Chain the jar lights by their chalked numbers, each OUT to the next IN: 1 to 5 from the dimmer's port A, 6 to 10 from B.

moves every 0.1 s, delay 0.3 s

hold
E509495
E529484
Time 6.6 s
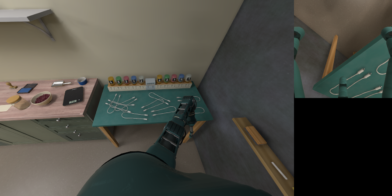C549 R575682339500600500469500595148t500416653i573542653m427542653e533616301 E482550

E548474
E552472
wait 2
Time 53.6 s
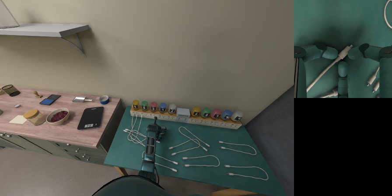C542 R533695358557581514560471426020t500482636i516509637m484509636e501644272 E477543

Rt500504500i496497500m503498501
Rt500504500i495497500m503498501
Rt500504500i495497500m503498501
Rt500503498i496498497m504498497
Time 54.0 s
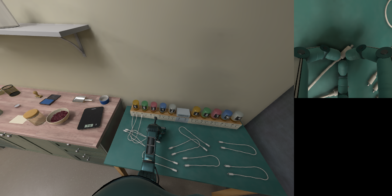C542 R533695357557581514560471426010t500487636i511506637m488507636e501644271 E477543

R500502500t500502497m505497495
R500497500
R500491500t500503497i499500500
R500484500m505497496
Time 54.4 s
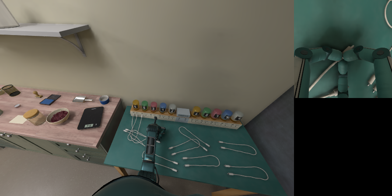C542 R533695357557581514560471426005t500489637i507504635m488507637e501644271 E477543

R500480499t500504498i496498498m505497497
R500476500t500505497m506496496
R500480500i496497498m507496496
R500490500t500506496i495497497m508496495
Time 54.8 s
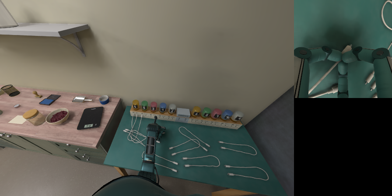C542 R532690357557581514560471426003t500489636i506504634m490506635e500644270 E477543

R500498500
Rt500508495i494496495m509495493
Ri493496495m510494493
R499499501500499499500i492496495m511494492
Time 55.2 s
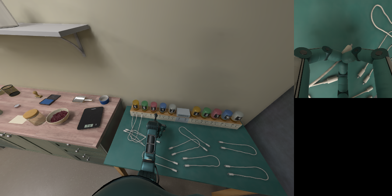C542 R532684357557581514560471426002t500490636i505503634m490506636e501644271 E477543

R498497504500496499500t500509494i492495494m511493491
R497494507501492499500t500510493i491495493m512493490
R495491509502488499500i490494492m513492489
R494491511502485499500t500511492
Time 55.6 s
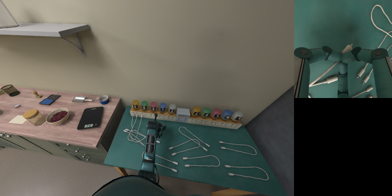C542 R532684357557580515561470426002t500490636i505503634m490506636e501644271 E477543

R492491513502482498500t500512492i489494491m514492488
R492492514502481498500t500512491i488493490m515491487
R491494514502480498500
R491496514502480498500t500513490i487493489m516491486
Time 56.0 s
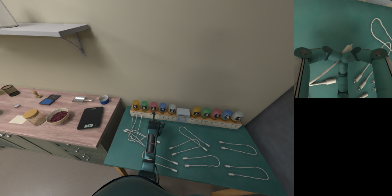C542 R530680362555579527573471438001t500490637i505503634m490506636e501644271 E477543

R491498514502481498500t500514489i487492488m517490485
R491499514502481499500
R491501514502480499500t500515489i486492487m518490484
R491502513503480498500t500515488i485491486m519489482
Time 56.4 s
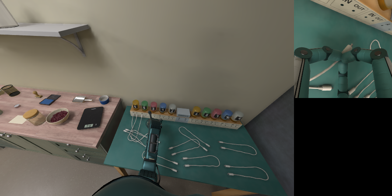C542 R526678368547576544587470460001t500490637i504503634m490506637e502643272 E477543

R491504513503480498500
R492506513503481498500t500516487i484491485m520489481
R492509514503481498500t500517487
R493512513503482497500
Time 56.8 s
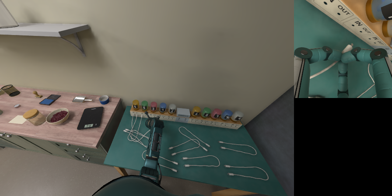C542 R522678374535573559594468484001t500490637i504503634m490506637e504642275 E477543

R496513512503484498500
R498513510502488498500
R499511508502492498500i483490485
R499507505501495499500
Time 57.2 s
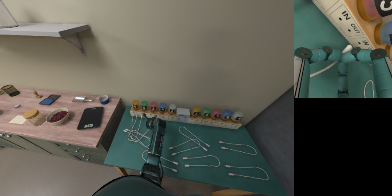C542 R518682380520570569593465508001t500490637i504502634m490506637e506641279 E477543

hold
Ri483490484m520488480
hold
hold
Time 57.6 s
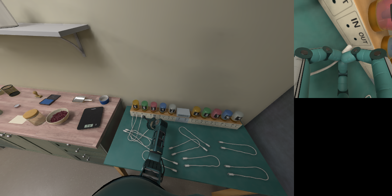C542 R517686383513568572591463517001t500490637i504502634m490506637e507639281 E477543

hold
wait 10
R501500505498498500500
R502500510496497500500
R503499510t500518485i482490482m522488478
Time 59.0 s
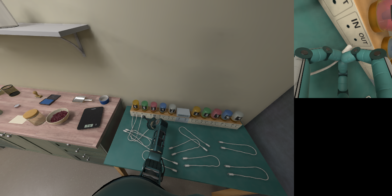C542 R518686383514568572591463517001t500490637i504502634m490505637e507639281 E477543

R502500507t500517486i483490484m521488480
R501500506
R501499507
R501498510t500518485i482490482m522487478
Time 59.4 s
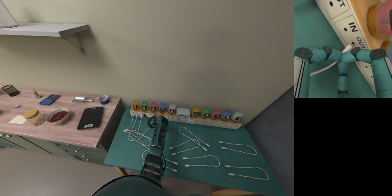C542 R518686386512571570591464521001t500490637i504502634m491505637e509636286 E477543

R502498514t500520483i480488479m524486475
R503499514t500522480i478487476m526485471
R503497515501500500500t500523480i477487475m527485470
R503498513
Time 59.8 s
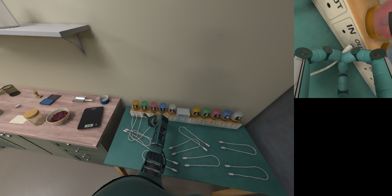C542 R518687389511571569591465522001t500490637i504502634m490506637e510634290 E477543

R502498511
R502498507
R501498503
R501499502
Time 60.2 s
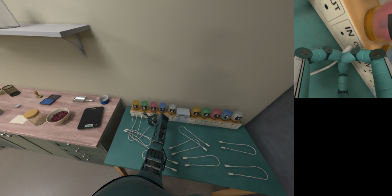C542 R519687390511572569591465522000t500490637i504502634m490506637e510633292 E477543

hold
hold
R500499501i478487475
R500499500t500516486i485491484m520488479
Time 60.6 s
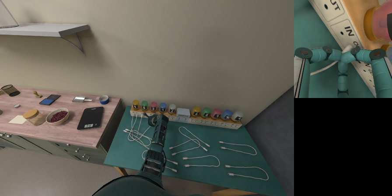C542 R519686389511571569591465522000t500490637i504502634m491505638e510634290 E477543

R500499499t500502495i500500496m506497492
R500499497t500492499i511507502m494503498
R499499495t500490500i513507503m492505499
R499497493t500490501m491505501
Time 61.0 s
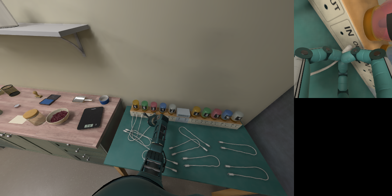C542 R519686389511571570591465521001t500490637i504502634m491505637e510634289 E477543

R499493492t500496500m496503501
R499488491t500500499
R498485487t500501500
R497484484500501500500t500501500
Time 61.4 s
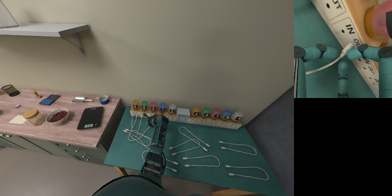C542 R518685387511571570591465521023t500479637i516509637m483510636e509636287 E477543

R497488487500505500500
R498494492499509501500
R498499494498514501500
R498499493497518501500
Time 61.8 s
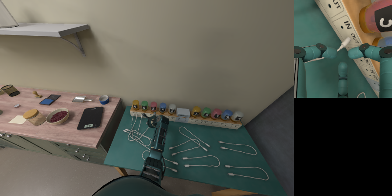C542 R517679381513571569592465519023t500480636i517510637m483510636e507639281 E477543

R497500490497520501500
R498500488498520501500
R498501486498519501500
R498501486498519501500
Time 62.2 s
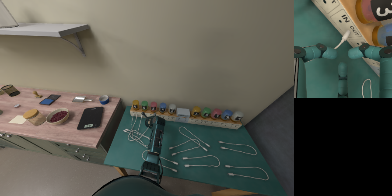C542 R517678377528574562594466498023t500480636i517510637m483510636e504641278 E477543

R498501486498519501500
R499502485498520501500
R499502485498520501500
R498503484498520501500
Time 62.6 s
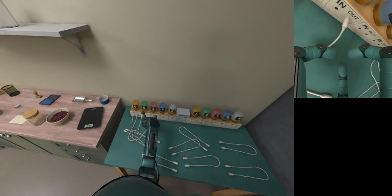C542 R517679371542576550591467473023t500480636i517510637m483510636e500643274 E477543

R498502484499519502500
R499503483499519502500
R499503483499520501500
R498504483499520501500
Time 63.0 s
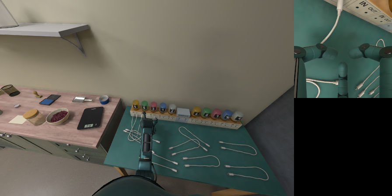C542 R517680364553578534580468449023t500480636i517510637m483510636e498644271 E477543

R498503484499520501500
R498503484499520501500
R499503484500520501500
R499504484500519501500
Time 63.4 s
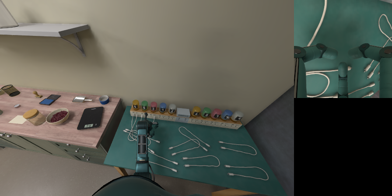C542 R516681356559579515561469427023t500480636i517510637m483510636e496644270 E477543

R499505484500519501500
R498505486500520501500
R499504487500520501500
R499504488500519500500
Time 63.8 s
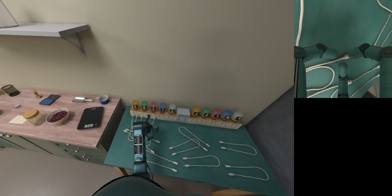C542 R516683350560580500541469414023t500480636i517510637m483510636e494644270 E477543

R500504491501517500500
R500504493501514500500
R501503496500510500500
R501502498500507500500
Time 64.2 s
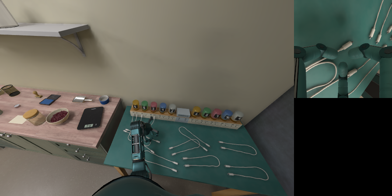C542 R515685344557581485517470406023t500480636i517510637m483510636e493644272 E477543

hold
hold
hold
R508506497500500500500
